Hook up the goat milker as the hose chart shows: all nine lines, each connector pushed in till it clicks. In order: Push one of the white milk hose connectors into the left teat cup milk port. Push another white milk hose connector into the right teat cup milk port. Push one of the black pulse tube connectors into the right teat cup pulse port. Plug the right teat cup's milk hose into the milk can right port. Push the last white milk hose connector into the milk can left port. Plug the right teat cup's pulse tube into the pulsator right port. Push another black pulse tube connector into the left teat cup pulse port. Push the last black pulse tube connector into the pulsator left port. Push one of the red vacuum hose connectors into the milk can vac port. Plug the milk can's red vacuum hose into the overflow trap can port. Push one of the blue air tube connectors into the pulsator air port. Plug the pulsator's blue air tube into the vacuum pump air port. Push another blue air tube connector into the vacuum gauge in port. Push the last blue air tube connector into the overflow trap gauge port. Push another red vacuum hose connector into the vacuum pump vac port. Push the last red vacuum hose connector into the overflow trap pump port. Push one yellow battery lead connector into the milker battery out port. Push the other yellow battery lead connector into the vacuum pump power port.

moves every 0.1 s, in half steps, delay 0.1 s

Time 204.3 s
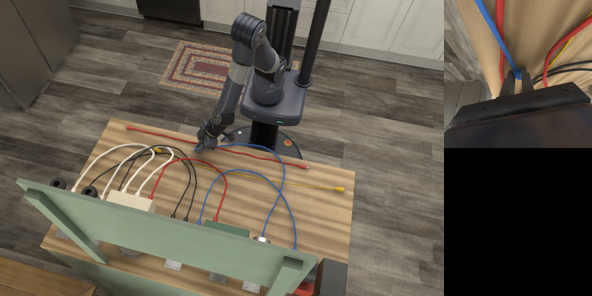C557 R471818455454588492516500401016e521690490

R506394494500484500500
R506376494500478500500
R506374494498474500500
R506376492498474500500
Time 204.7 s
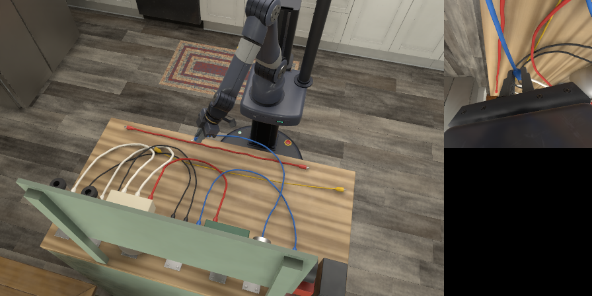C557 R472792453455588484531499405016e535680510

R506376490500474502500
R510374484500472502500
R513374476498472500500
R519382464498474502500
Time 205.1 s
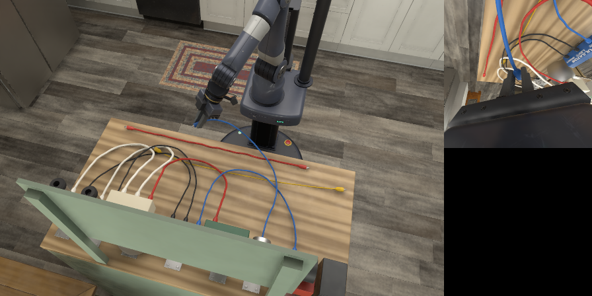C557 R474765450458587475549498413016e546678525

R529388447496474506500
R538406431494474508500
R550422415490474510500
R558444401490472510500
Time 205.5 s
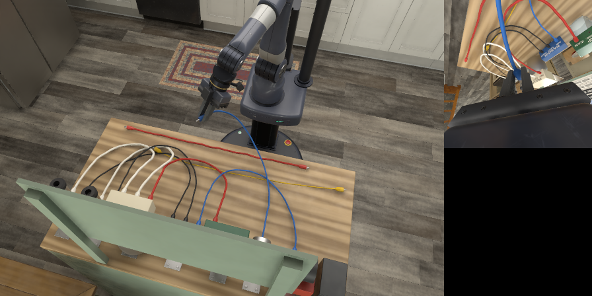C557 R483743435459583463565499424016e549678529

R562466393492472508500
R562490389496474504500
R561512387500474500500
R556536391504472496500
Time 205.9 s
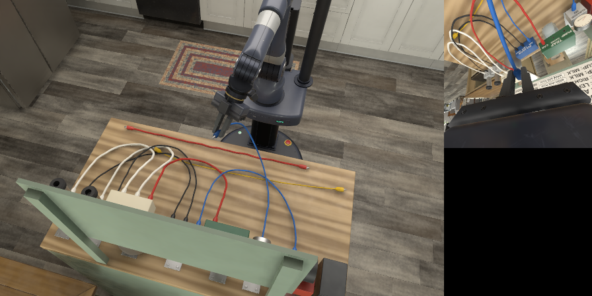C557 R497740410464581453579500439016e544678518

R546560399508472492500
R534584409508474492500
R520600426504474496500
R511612436500472500500
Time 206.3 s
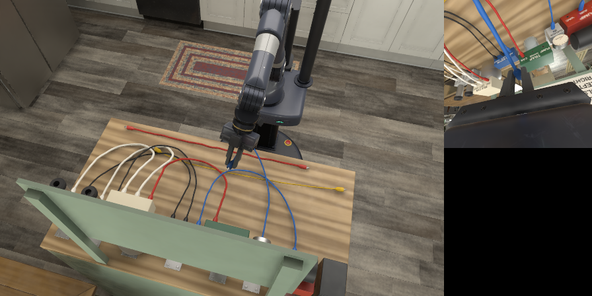C557 R505757390477584451590499457016e540683498

R503614444498474502500
R495600442498478500500
R489572434500484500500
R485544440500490500500
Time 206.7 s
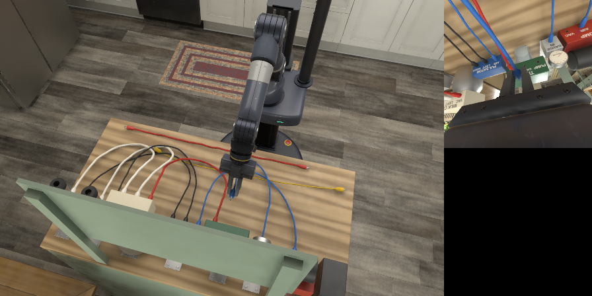C557 R505777376485584448596500472016e535691481

R487520456
R489506476
R494500492
R498500500
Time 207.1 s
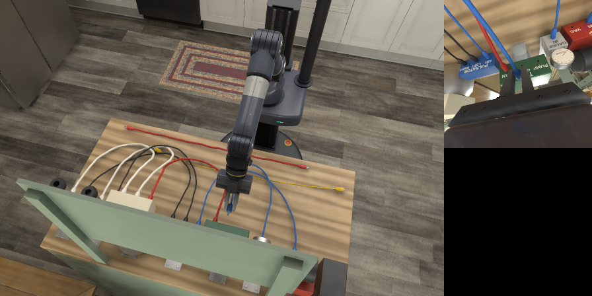C557 R503780369486584448597500474016e533696475

hold
hold
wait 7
R498496504
hold
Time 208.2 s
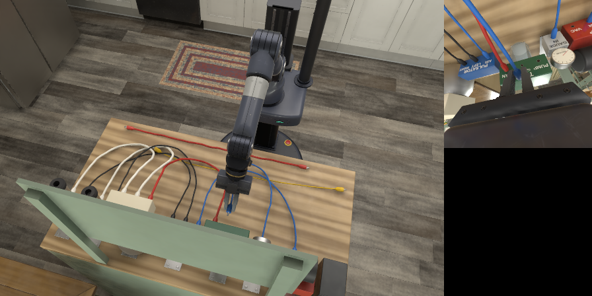C557 R503780370486584448597500474016e533696475

hold
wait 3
R502514502
R504530500
R506542496502500500500
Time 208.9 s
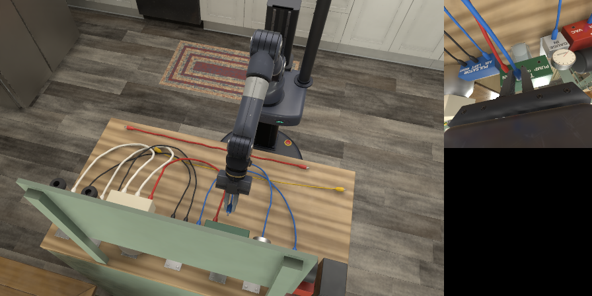C557 R503783369486584448597500474016e532697474

R506546494
R504540490
R502532490
R500518488500500500500
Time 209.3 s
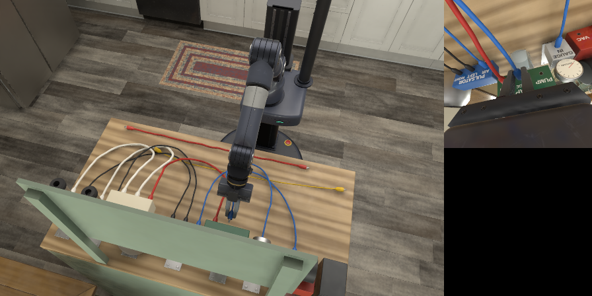C557 R504793367486585449597500474016e532701469

R498510486
R498502486
R498498488
R496498488
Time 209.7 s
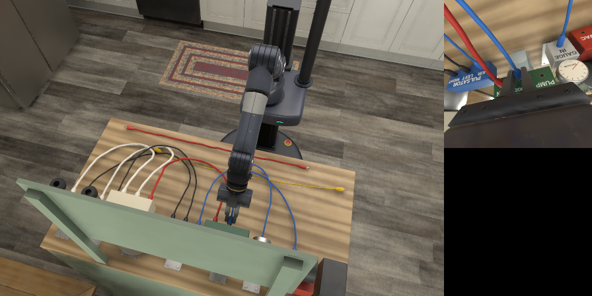C557 R504794364486585449597500474016e531703466

R494498486
R494498486
R496498482
R496498480498500500500
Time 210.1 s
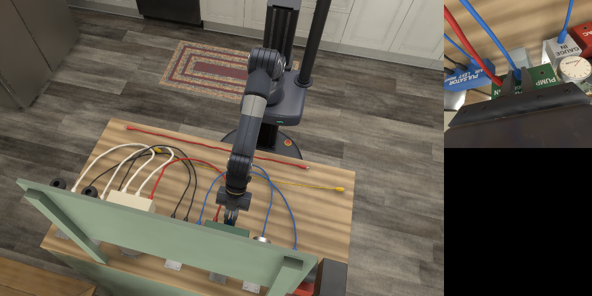C557 R503794361486585449597500474016e530706464

R494500480494500500500
R494500480498500500500
R496498488504500500500
R498498492
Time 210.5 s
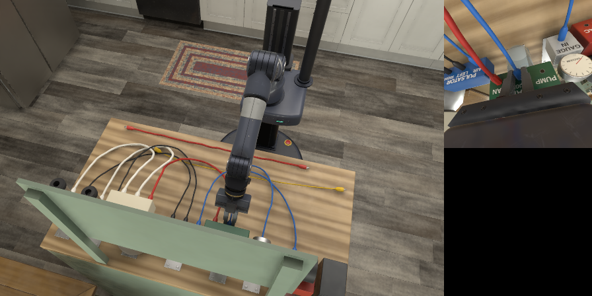C557 R503794360487586451597500474016e530707463

R500498496496500500500
R500500498
hold
hold
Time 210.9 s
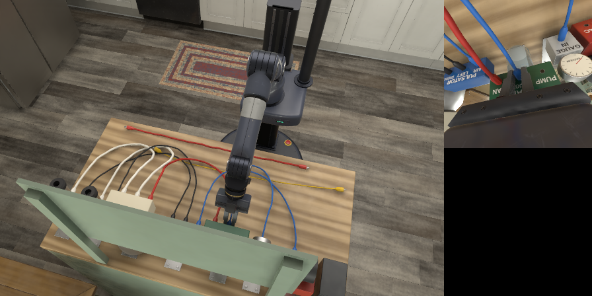C557 R503794360487586450597500474016e530707463

R500498500500500500500
hold
hold
hold
R500498502
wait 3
R500498502500500500510
R500498502500500500508
hold
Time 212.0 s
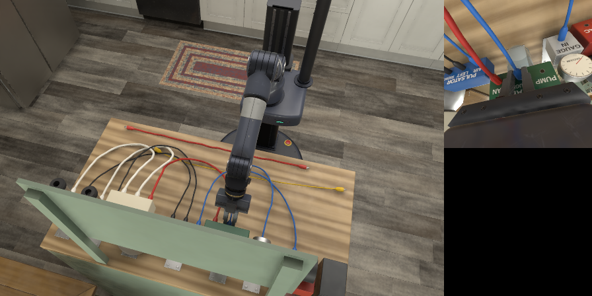C557 R503794360486586450597500474024e530706463

hold
R500494506
R506480520498500500500
R517464538498498500500
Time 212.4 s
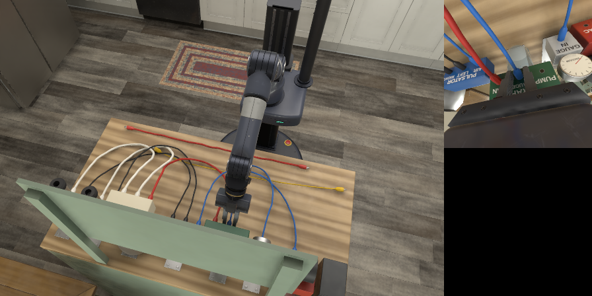C557 R503792361486585450597500474024e531705465

R539456561498490500500
R562460577500480500500
R574484578500466500500
R578506574500454500500
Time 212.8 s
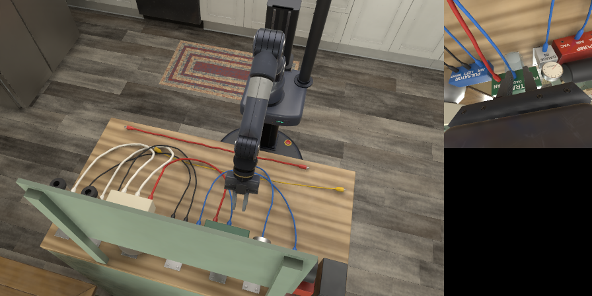C557 R515785376494585447599500489024e536693479

R580520572500450498500
R580528570500448498500
R578530568500450498500
R580532568498450498500
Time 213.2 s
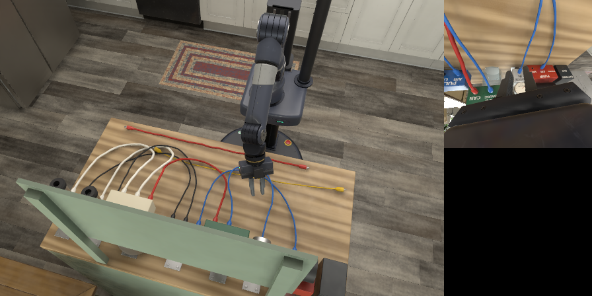C557 R532791391514585449597500526024e539688487

R578532568498450498500
R578532568500450498500
R580532568500448498500
R578530568498448500500
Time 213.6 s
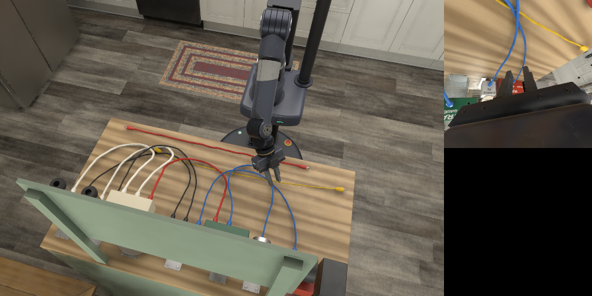C557 R550798407533584457580500560024e541686489

R576530568500450500500
R578532570500450498500
R575532566500452498500
R575532566500452498500
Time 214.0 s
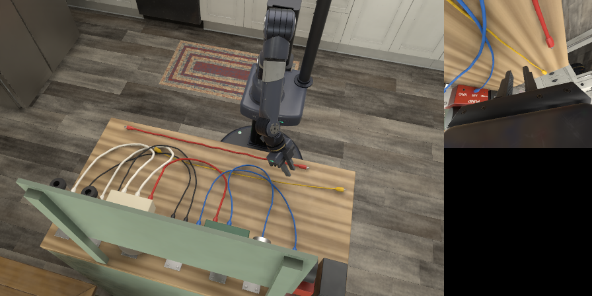C557 R567805421546584472552500585024e544687488

R567526561500458498500
R553522551500466500500
R537516535500478500500
R524510521500490498500
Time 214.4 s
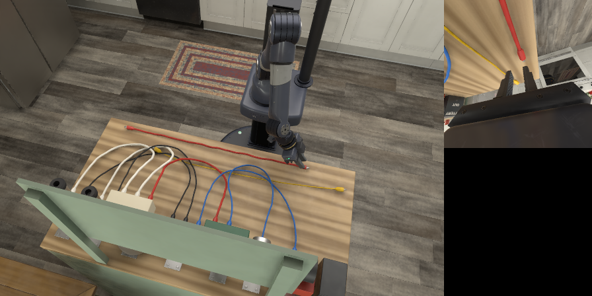C557 R579810432552584485529500596024e548688485

R510504512
R502500506500500500500
hold
hold
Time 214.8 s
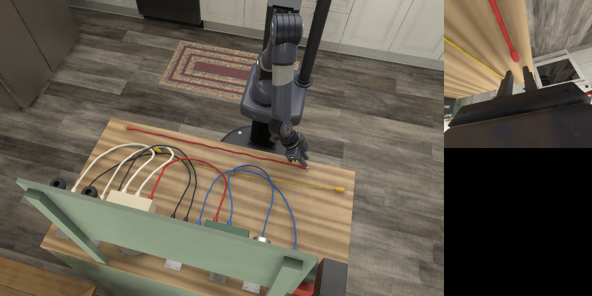C557 R581811434552584485527500596024e549688485

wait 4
R498498500
hold
R500500500
hold
hold
R496508504
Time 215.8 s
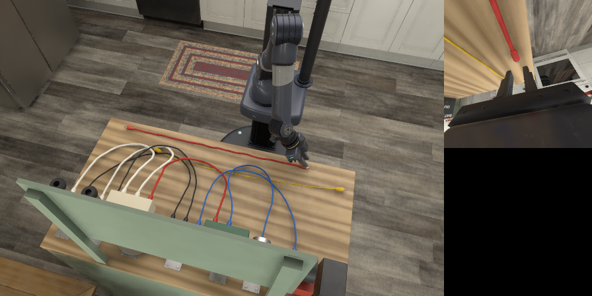C557 R581811433552584485527500596024e549688485

R494524506
R496538504
R498542502
R498534502
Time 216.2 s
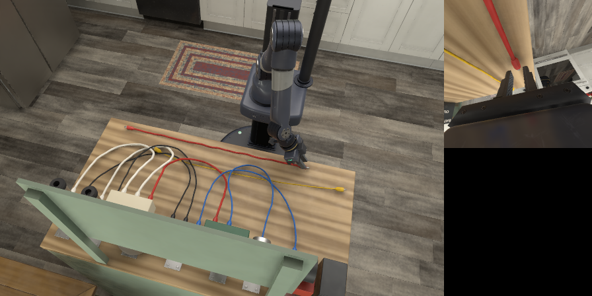C557 R580818434552584485527500596024e549692479

R498524502
R498514502
hold
R500502500
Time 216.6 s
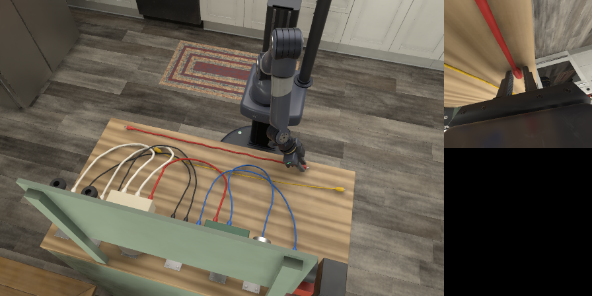C557 R580822434553584485527500596024e548694475

hold
hold
R500502500498500500476
hold
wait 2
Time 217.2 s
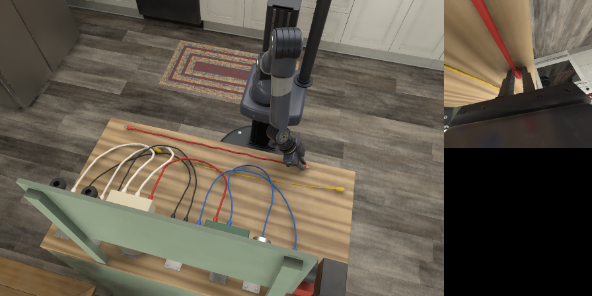C557 R580822435553584485527500596016e548694475

R498496496
R496474492500502500500
R494448490500506500500
R490428482500522500500
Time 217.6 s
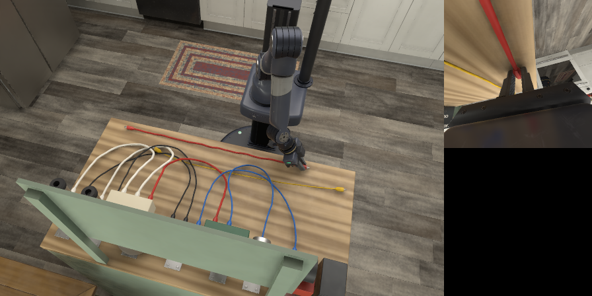C557 R580818433553584485529500596016e548691480

R485420470500538500500
R479430456500544500500
R473444441500548500500
R468464431500548500500
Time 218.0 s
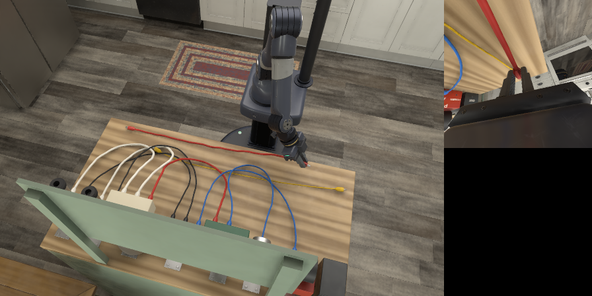C557 R576802425546584470554500584016e548684493

R466480425500548500500
R464496421500548500500
R464504421500548500500
R462508419500548500500
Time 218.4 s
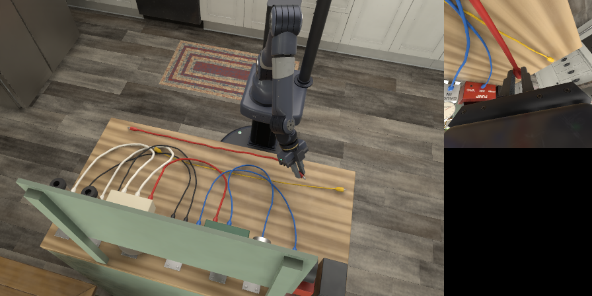C557 R569799408532584456581500559016e548686489

R462508421500548502500
R462508421500550502500
R462508423500550502500
R462508425500548500500
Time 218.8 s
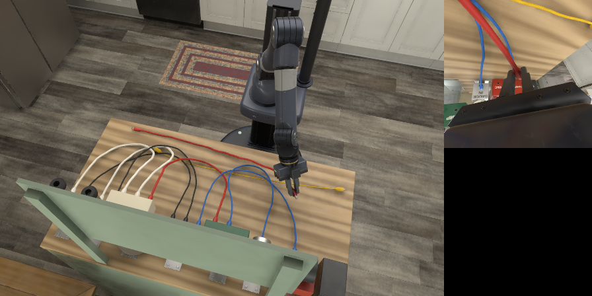C557 R561801389514584447597500526016e550692479

R462506423500548500500
R464506423500548502500
R464504423498548502500
R468502427498538500500
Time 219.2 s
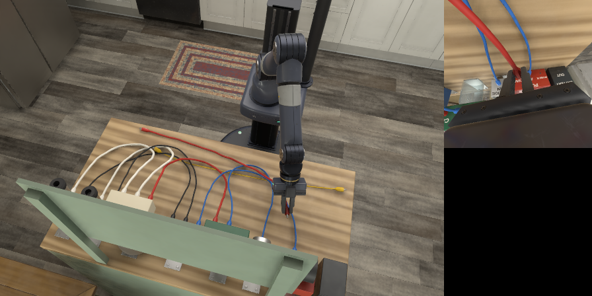C557 R554803372495584446600500490016e552700468

R474502433500526500500
R481502450500514500500
R487500468
R494498486
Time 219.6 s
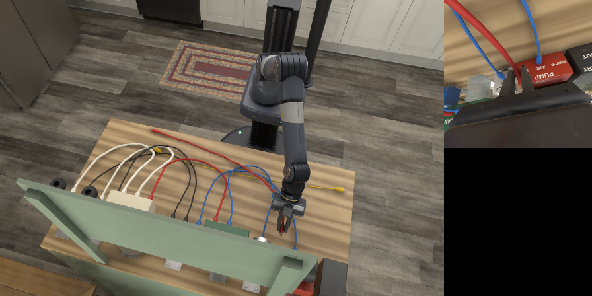C557 R549804358486584447597500474016e552708460

hold
R498498502
hold
hold
R500496502
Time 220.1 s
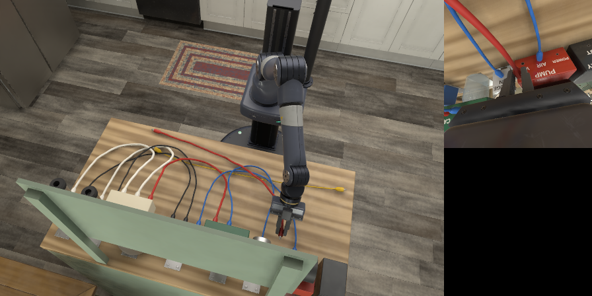C557 R548804357486584447597500474016e552708460

hold
hold
hold
hold
hold
R498498504
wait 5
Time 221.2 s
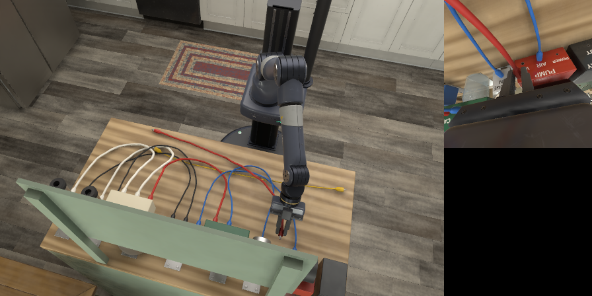C557 R549804357486584447597500474016e552708460

hold
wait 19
R502512502
R506530500
R508542498
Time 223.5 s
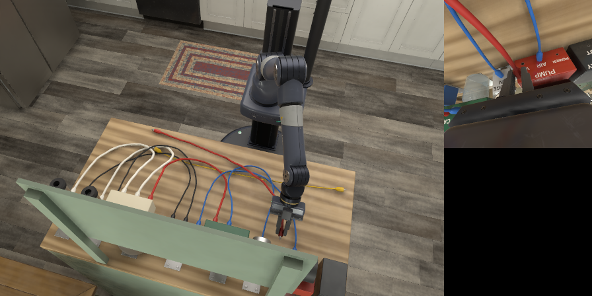C557 R549806357486584447597500474016e552710458

R506544494
R504542490
R502532488
R500518488
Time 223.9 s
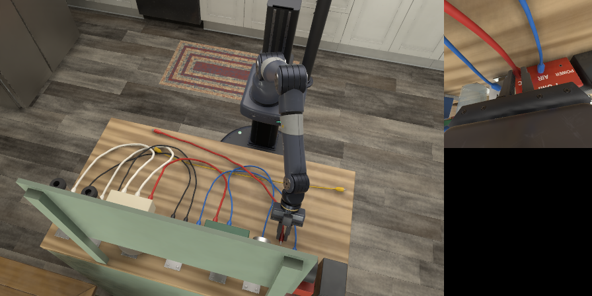C557 R550816355486584447597500474016e553716453

R498508488
R496500488
R494498486
R494498486
